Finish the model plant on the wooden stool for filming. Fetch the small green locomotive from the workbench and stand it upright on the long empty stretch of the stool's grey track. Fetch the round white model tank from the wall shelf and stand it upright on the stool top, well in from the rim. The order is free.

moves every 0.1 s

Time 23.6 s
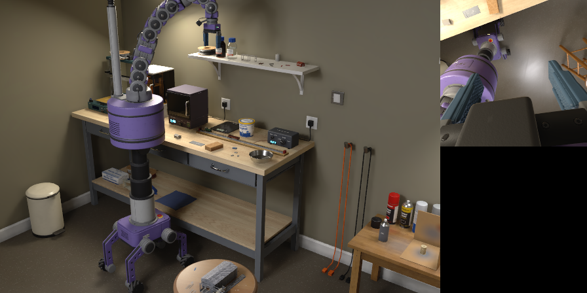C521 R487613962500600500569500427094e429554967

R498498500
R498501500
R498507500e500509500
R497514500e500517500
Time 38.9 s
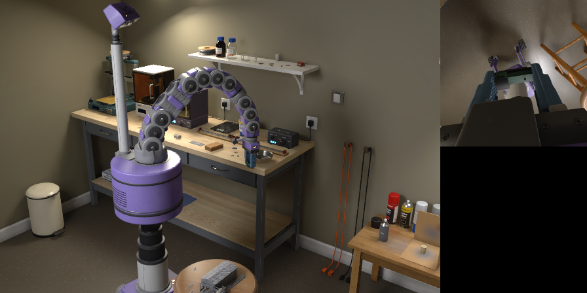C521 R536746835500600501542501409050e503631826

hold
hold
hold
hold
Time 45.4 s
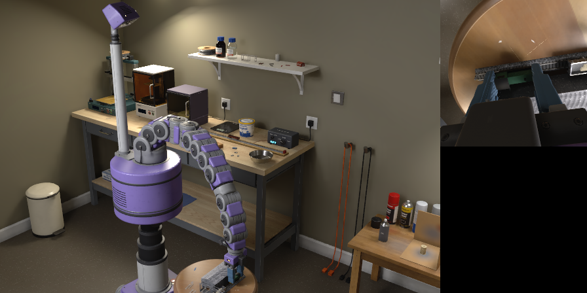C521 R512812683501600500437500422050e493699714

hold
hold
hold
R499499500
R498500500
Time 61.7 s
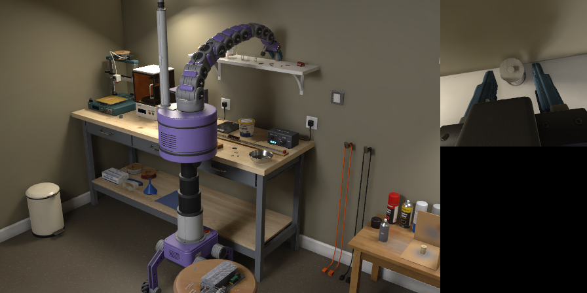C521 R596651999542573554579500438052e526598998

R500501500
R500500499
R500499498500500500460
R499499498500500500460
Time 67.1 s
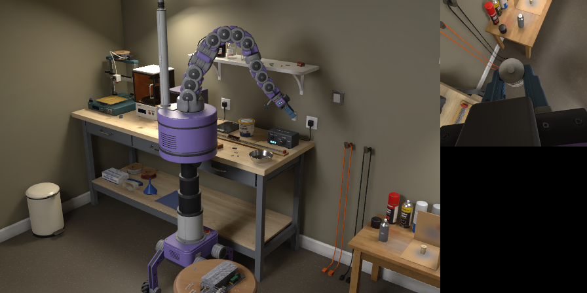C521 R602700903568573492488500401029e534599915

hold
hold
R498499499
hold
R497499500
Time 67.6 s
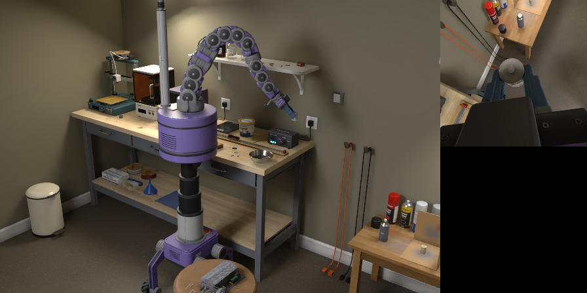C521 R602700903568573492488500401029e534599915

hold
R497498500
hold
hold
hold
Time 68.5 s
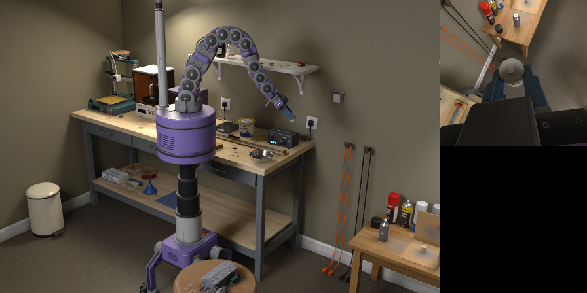C521 R598700895567573491486500401029e532599909

B461489492
B453487490
B446485488
B442484487
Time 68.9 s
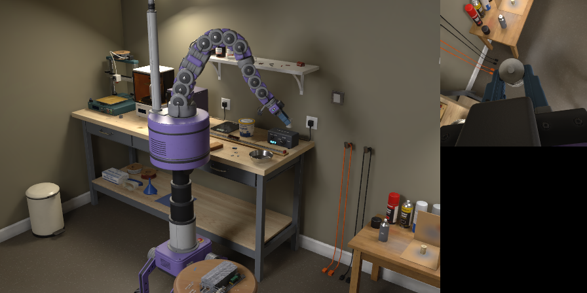C521 R589700869567573489483500401029e523599887

B438483486
B436483486
B435482486
B435482486
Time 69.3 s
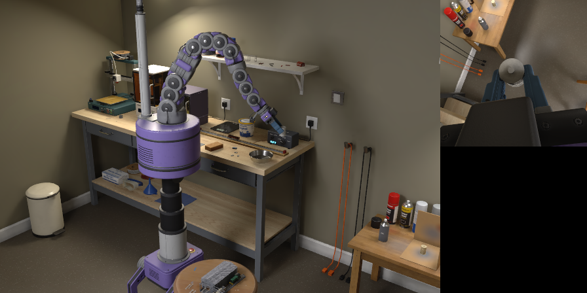C521 R576700836567573486479500402029e511599857

B438483486
B441484487
B447485488
B452487489
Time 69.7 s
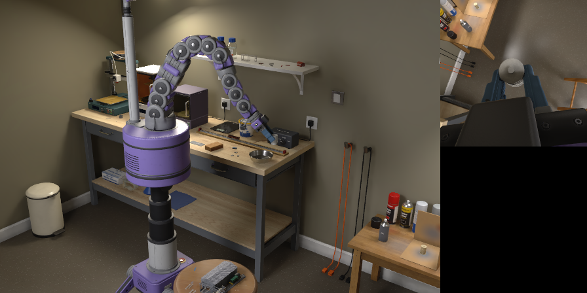C521 R562700806566573483475500403029e498599830

B460489491
B467491493
B476493495
B486496496
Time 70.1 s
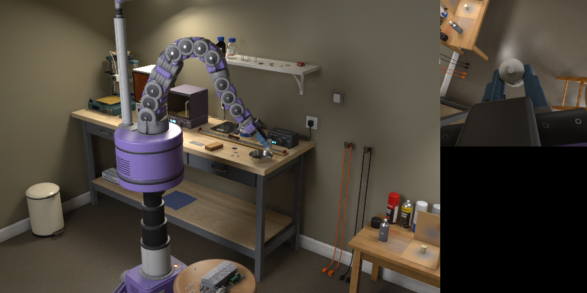C521 R554700791566573482473501404029e489599815

B495498498
hold
hold
hold
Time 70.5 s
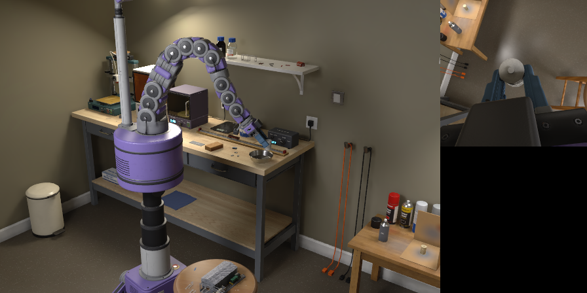C521 R554700791566573482473500404029e489599814

hold
R499499498
R496500494500501500500
R493503488500503500500
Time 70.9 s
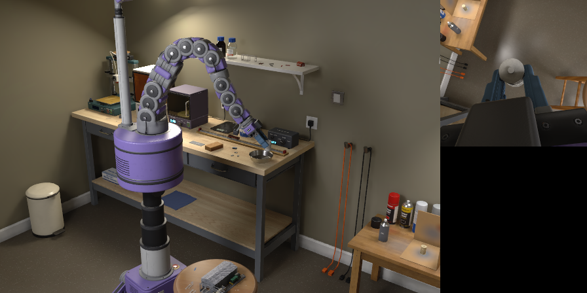C521 R553701789565573481472500404029e489599813

R489509478500505500500
R486516470500506500500
R483523464500508499500
R480528462499509499500
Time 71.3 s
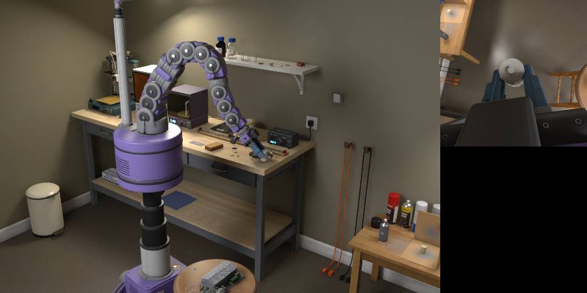C521 R548710776563573475462501407029e490605805

R478533462499509500500
R478534463500508500500
R476534463500509500500
R475534464499509499500
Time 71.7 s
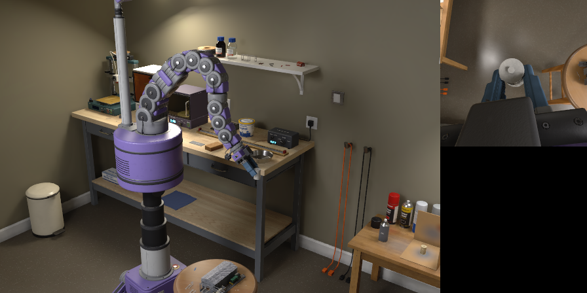C521 R538726759559574467450501413029e493619793

R474534466499509499500
R472534467499509500500
R472533468499508500500
R471534469500508500500
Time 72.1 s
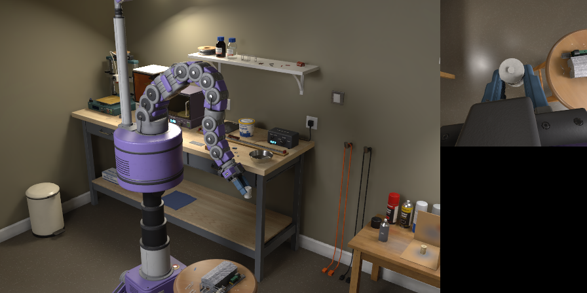C521 R526743744554573459440500420029e492634780

R470534469500509500500
R469535471500509500500
R468535472499508500500
R467535472499508500500
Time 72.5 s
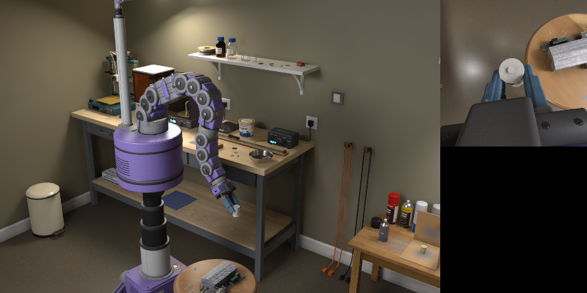C521 R513759731548574453430500429029e487650766

R467534473499509499500
R466535475500509500500
R465535476500509500500
R464535477499509500500
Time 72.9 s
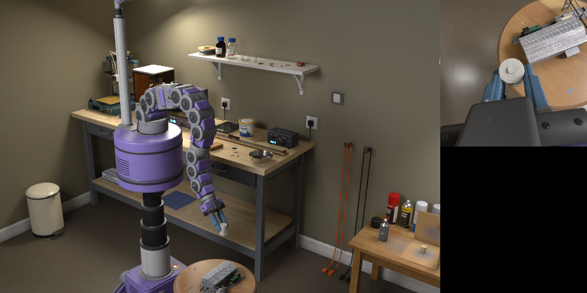C521 R498776720542574446421500439029e478667753

R465534477499509500500
R464534480500508500500
R467530483500507500500
R471527486500507500500
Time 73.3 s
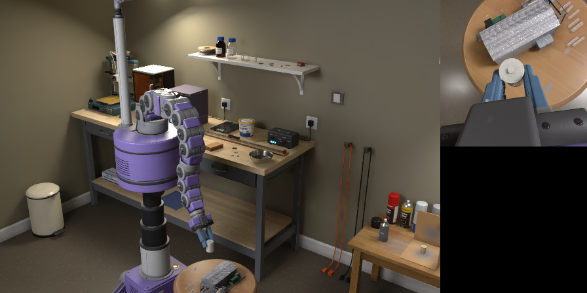C521 R483791711535573442414500449029e466683744

R479518491499505500500
R487510496500503500500
R495503498
R499500499
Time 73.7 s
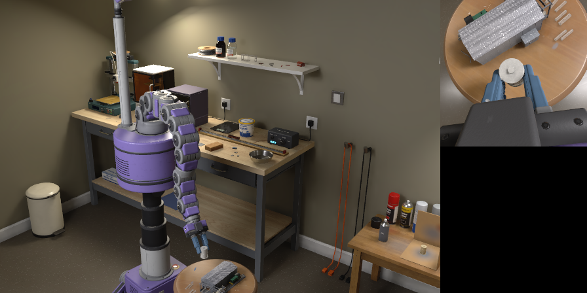C521 R478796709532573440412500452029e460689742

hold
hold
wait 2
R501498501
R502497502
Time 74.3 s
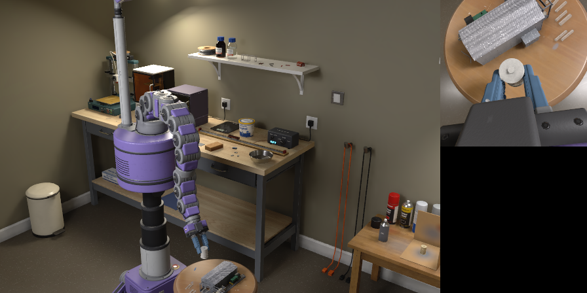C521 R478796709533573440412500452029e460689742

hold
hold
hold
R501502498
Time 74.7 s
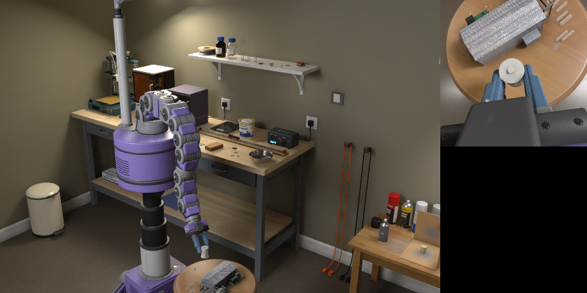C521 R479795709533573440412500452029e461689742

R502506495
R504510490499500500500
R505514487
R505517488
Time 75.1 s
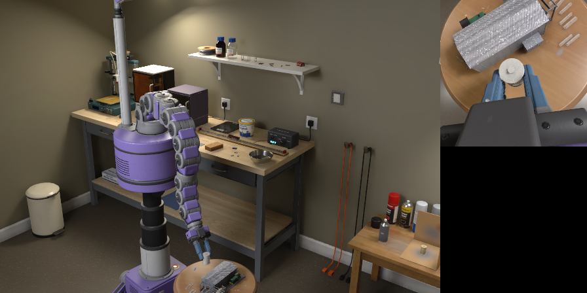C521 R481801704532573440412500452029e461694741

R504517490
R502515495
R501513498
R500510502
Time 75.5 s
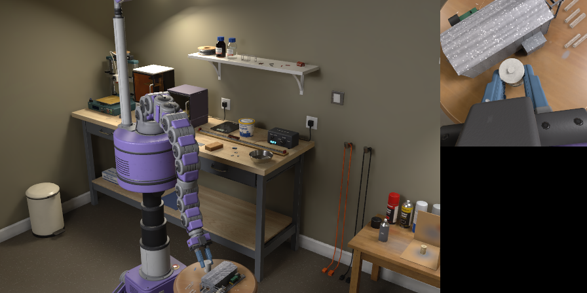C521 R482809701532573440412500452029e460701740

R499506503
R500501501
hold
hold
hold
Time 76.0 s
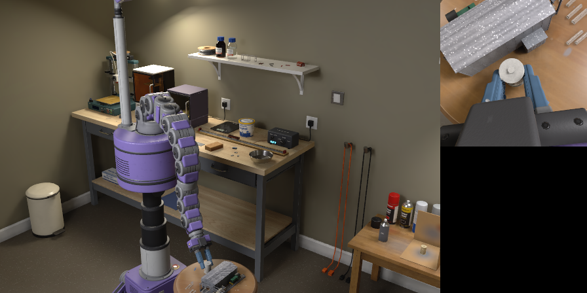C521 R482810702532573440412500452029e460703741

R500500501
R499502501
R499502500
R500503500
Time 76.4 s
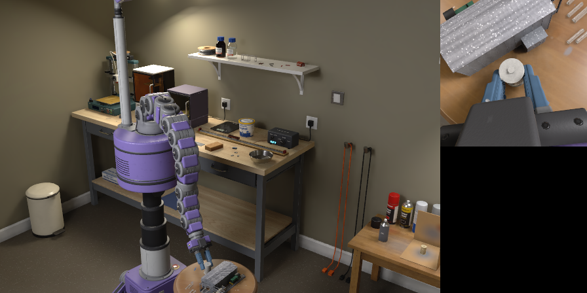C521 R482811701532573440412500452029e460704741

R500503501
R500503502
R500499501
hold
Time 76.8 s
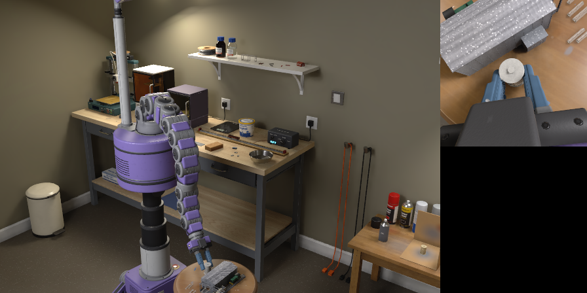C521 R482812701533573440412500452029e460705741

hold
hold
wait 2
R499499501500500500519
hold
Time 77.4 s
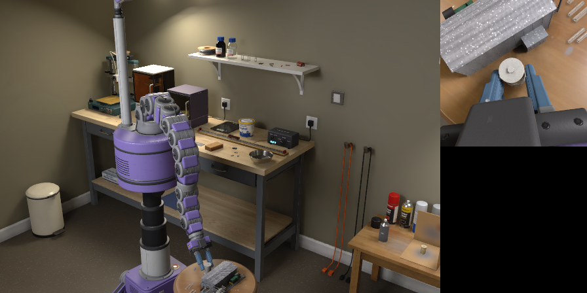C521 R482812701533573440412500452038e460705741

hold
R500498501
hold
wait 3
R499495503500500499504
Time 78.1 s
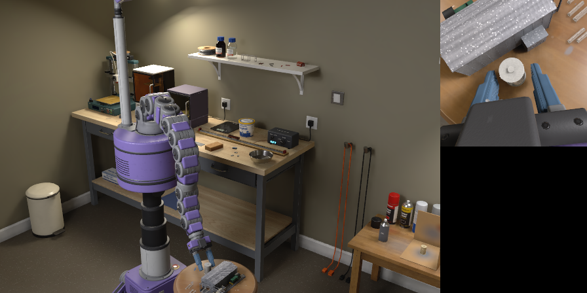C521 R482812701532573440412500452048e460705741

R497492505500500499509
R495486508
R493480513500500500505
R491474517
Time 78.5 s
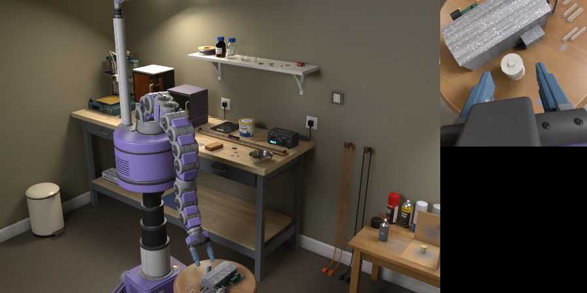C521 R480806705533573440412501452062e460699741

R489470520500500500506
R488464521
R487462523
R489464520
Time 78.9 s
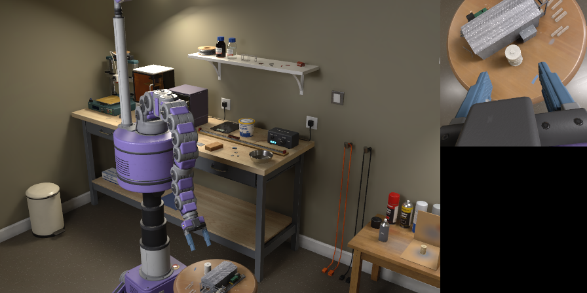C521 R475790714533573440412501452068e458686742

R490470518
R493477512
R495487509e503490504
R498494505
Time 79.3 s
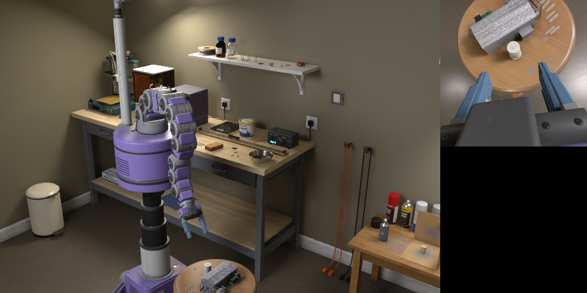C521 R471781720533573440412501452068e457677744

hold
hold
R499498500
hold
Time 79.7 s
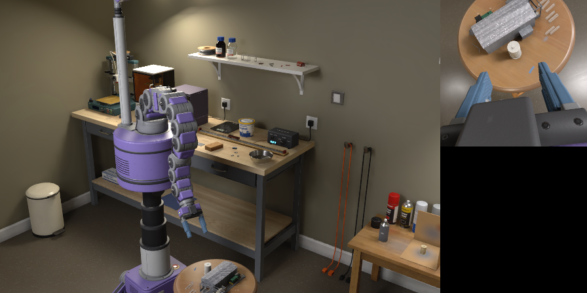C521 R471780720533573440412501452068e458677745

hold
hold
hold
hold
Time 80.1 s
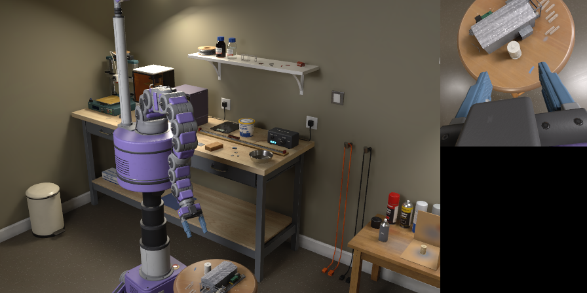C521 R471780720533573440412501452068e458677744

hold
hold
